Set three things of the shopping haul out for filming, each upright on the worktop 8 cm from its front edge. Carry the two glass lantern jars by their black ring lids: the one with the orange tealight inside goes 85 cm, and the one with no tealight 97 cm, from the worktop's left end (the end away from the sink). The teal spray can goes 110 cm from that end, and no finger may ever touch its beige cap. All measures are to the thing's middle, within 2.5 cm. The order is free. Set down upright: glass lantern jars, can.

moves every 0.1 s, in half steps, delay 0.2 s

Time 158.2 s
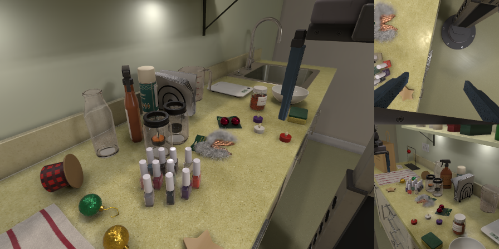C530 R553541318500600500583500445128e626451333

hold
R498500502
R493500507502498500500
R478504523506492499500
R462506541512484498461
R445508559519478497500
R431510571521474497500
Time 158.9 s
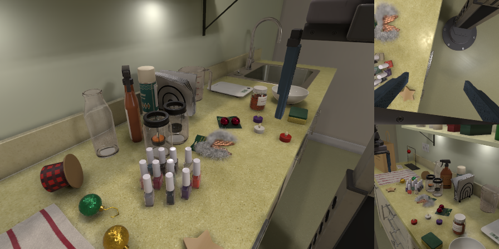C530 R551541321500600502585501447128e624452333

R426512578523472497500
R424510580525472498500
R424508580525470498500
R424510580525470498500
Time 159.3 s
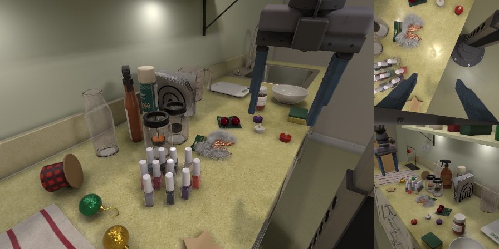C530 R538543335501599517593505464089e611457332

R423510582525470498500
R422508579524470500500
R420508579524470500500
R420508579524470500500
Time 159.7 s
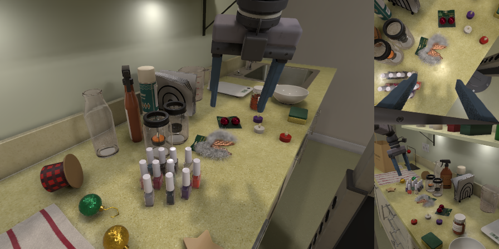C530 R520545355498593536599506489089e595469334

R420508579525470498500
R420506577525470498500
R425506570522472499500
R434504561520476501500
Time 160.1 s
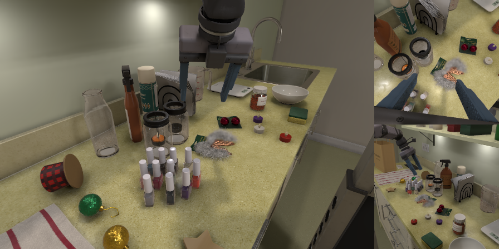C530 R503547372491586550599503512089e584481336

R453502544514482500500
R472502524508490501500
R486500510
R496498501502498500500
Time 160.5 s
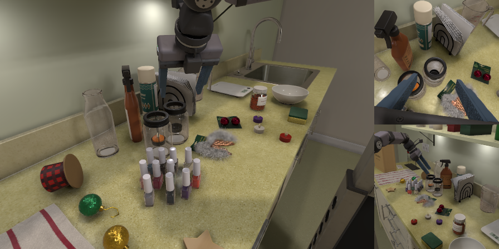C530 R491548383484580558596500527089e579490339

hold
hold
R500502502
R499508508
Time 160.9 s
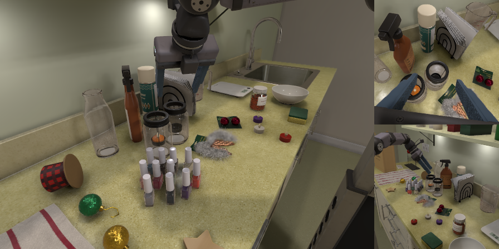C530 R490548384483579559596500528089e579491339

R498516516500498502500
R496530530500494502500
R494540540500492500500
R494542538
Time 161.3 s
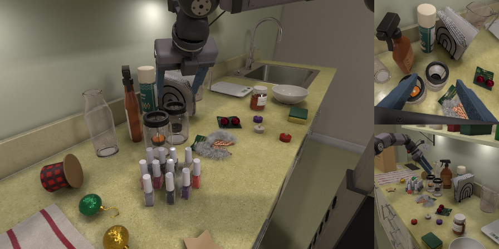C530 R490551386482579559596500529089e579490340

R492536529500496500500
R493530523
R495530519
R493530519
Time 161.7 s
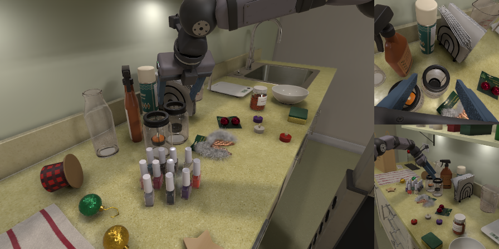C530 R489559394480579558594500533089e578493344

R491530519
R491526517
R494522515
R497514510
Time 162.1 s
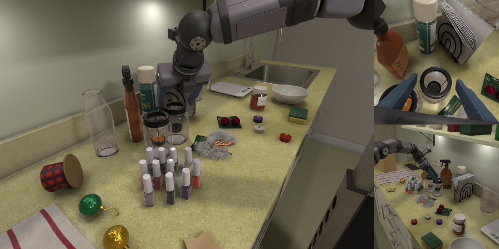C530 R487565398480579558594500533089e576498346

R499508504
hold
hold
hold
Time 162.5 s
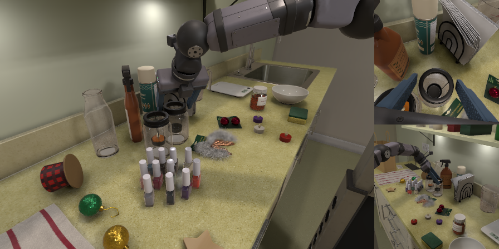C530 R487568400480579558594500533089e576500347

R500500502500500500460
R500500500500500500460
R500500500500500500460
R500500500500500500490
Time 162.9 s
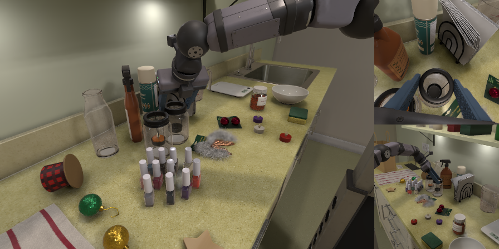C530 R487568400480579558594500533075e576500347

R500500500500500500490
R500500500500500500490
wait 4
R500498500
R500492500
R502482502
R502468502
R504458503
R506452499
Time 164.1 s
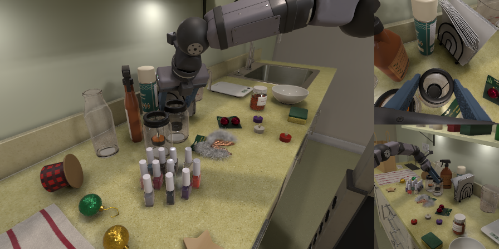C530 R487565400480579558594500533075e576499347

R518456490
R532464474
R551474455
R563484441
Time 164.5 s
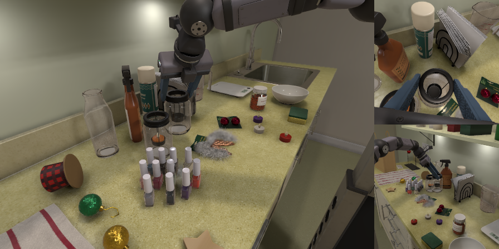C530 R491556398480579558594500533075e580489345

R570494434
R573498432
R570500434
R568500435
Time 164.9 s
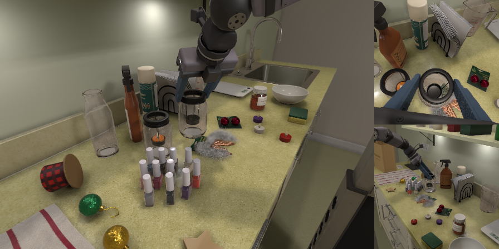C530 R504554384479578558594501534075e592472339

R566500437
R566500437500500498500
R564500437
R564500437
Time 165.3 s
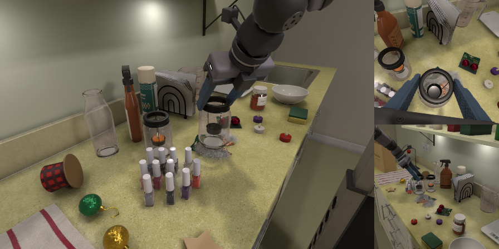C530 R518554370479578558594500534075e602463333

R564504439
R561508444
R549514455
R533524466
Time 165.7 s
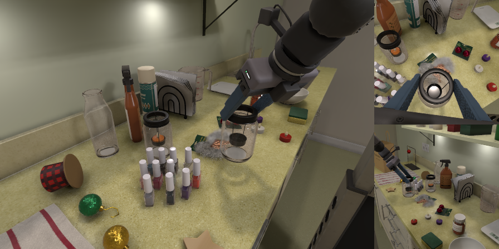C530 R532555357479578558594500534075e610458329

R517534482
R507538493500498500500
R502536498
R500528500
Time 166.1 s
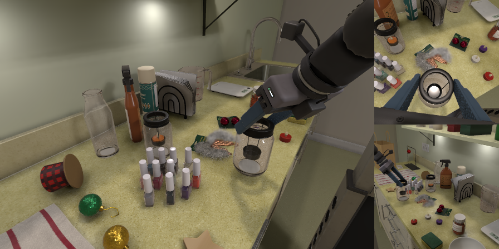C530 R536562352479579558594500534075e610459327

R500520500
R500510500
hold
R502500500
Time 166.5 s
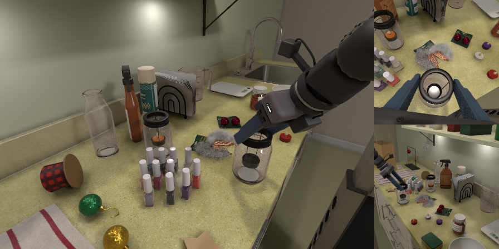C530 R536567352478579558594500535075e608460326

hold
hold
hold
R500502498
R500506498
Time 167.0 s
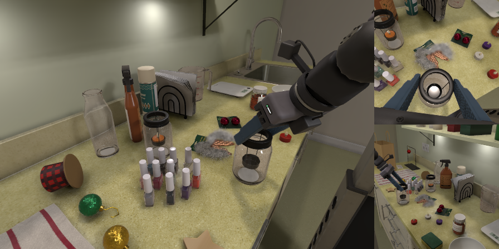C530 R536567352478579558594500535075e607460326

R500508500
R500510500
R500510500
R500498500
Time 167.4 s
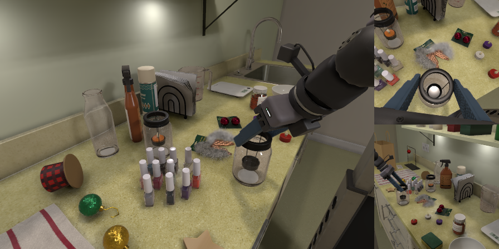C530 R536568352478579558594500535075e607461326

hold
hold
hold
hold
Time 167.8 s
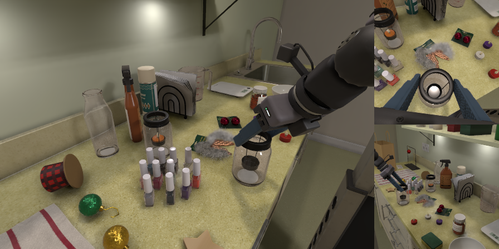C530 R536568352479579558594500535075e607461326

hold
R500500498500500500515
hold
hold
hold
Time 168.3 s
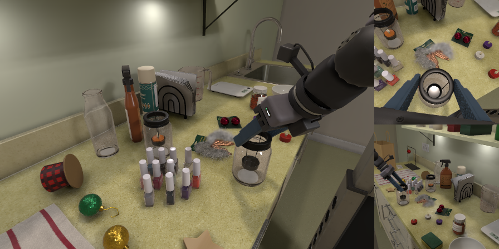C530 R536568352478579558594500535090e607461326

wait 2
R500492500
R502480498
R503458494
R499442494
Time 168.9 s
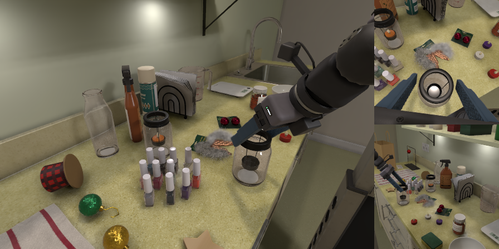C530 R536566352478579558594500535090e608460326

R484446498504496503500
R462460509511490506506
R432482522519482511500
R406498533524476516500
